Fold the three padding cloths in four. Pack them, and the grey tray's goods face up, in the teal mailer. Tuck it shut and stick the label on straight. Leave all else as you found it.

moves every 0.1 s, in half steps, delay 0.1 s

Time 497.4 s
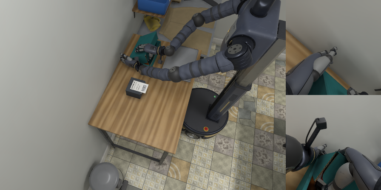C562 R496774476451585520421448531096t516491623i521605624m504607625r488607622l472604603e594729518 L470783488495513599596473508000t564404580i523419605m505416611r487421606l465432591e546727402

R506498498499500498500
R510496497497498497500
R515496496498498494500
R519496494496500493500e499496511
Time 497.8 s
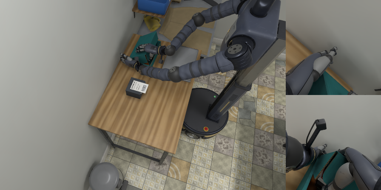C562 R498773475453587518419450531096t516491623i521605624m504607625r488607622l472604603e594729519 L470783488495513599596473508000t564404580i523419605m505416611r487421606l465432591e546727402

R520494493496500493500
R520492493498500491500
R520490493498500491500
R520488493496500493500
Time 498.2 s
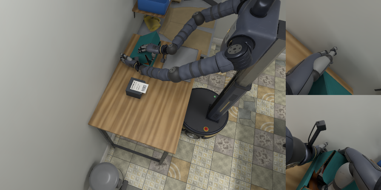C562 R503771474459590516416456532096t516492623i521605624m504607625r488607622l472604603e594729521 L470783488495513599596473508000t564404580i523419605m505416611r487421606l465432591e546727402

R519486492496500493500t499501501
R516486494498500491500
R515486496498500491500
R512488495496500493500m500499500
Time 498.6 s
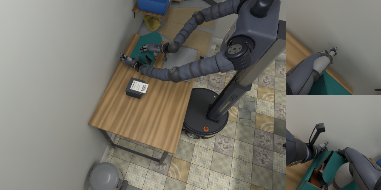C562 R507769472464592514414461533096t515491623i521607624m504608625r488607622l472604603e595728522 L470783488495513599596472508000t564404580i523419605m505416611r487421606l465433591e546727402

R509490495496500493500
R506492498498500494500t501501500m500498500
R506494498499500496500
Ri499498501m500497501
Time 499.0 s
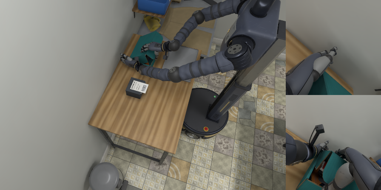C562 R508767472468594512412466534096t515491623i521607624m504608625r488607622l472604603e594728523 L470783488495513599596472508000t564404580i523419605m505416611r487421606l465433591e546727402

Rt501501500
hold
Ri500497501m500496500
Rt500501500
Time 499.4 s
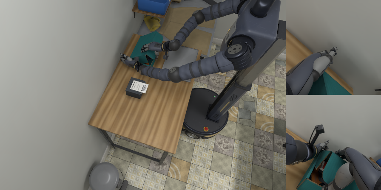C562 R508767472468594512412466534096t516492623i521606624m504606625r488607622l472604603e594728523 L470783488495513599596472508000t564404580i523419605m505416611r487421606l464433591e546727402

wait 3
Ll500499500
hold
Ri500498500
Ll502499500
Ll503499500
Ri500496501m500498501
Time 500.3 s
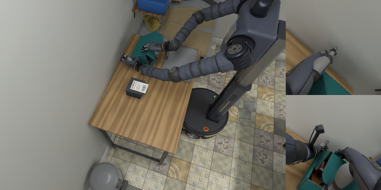C562 R508767472468594512412466534096t515492623i521605624m504606625r488607622l472604603e594728523 L470783488495513599596472509000t564404580i523419605m505416611r487421606l467432591e546727402

Ri500495502 Ll502500500
Ri500493502
Rt501501500i500492502
Ri499491502
hold
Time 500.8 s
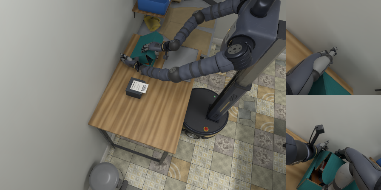C562 R508767472468594512412466534096t516491622i521603625m504605626r488607622l472604603e594728523 L470783488495513599596472509000t564404580i523419605m505416611r487421606l469431591e546727402

Ri499490503
Ri500489503m500499500
Ri500488503
Ri500489502m500501500
Rt500502501
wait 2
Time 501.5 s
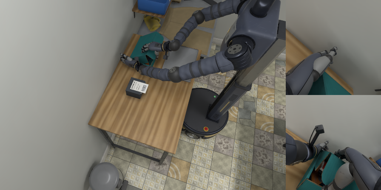C562 R508767472468594512412465534096t516489622i521601625m504606626r488607622l472604603e594728523 L470783488495513599596472509000t564404580i523419605m505416611r487421606l469431591e546727402

hold
hold
hold
hold
Rt500504501
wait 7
R503496497
R509492495
R515486493
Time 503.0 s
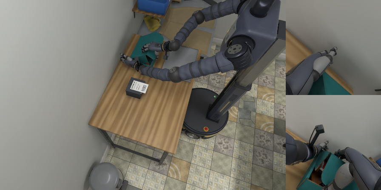C562 R509766471468594512412466533096t515490622i521601625m504606626r488607622l472604603e594728523 L470783488495513599596472509000t564404580i523419605m505416611r487421606l469431591e546727402

R518484493i499489503
R515480493500500497500
R513478494499500496500i499492501e494488505
R512474495498500494500i499494501
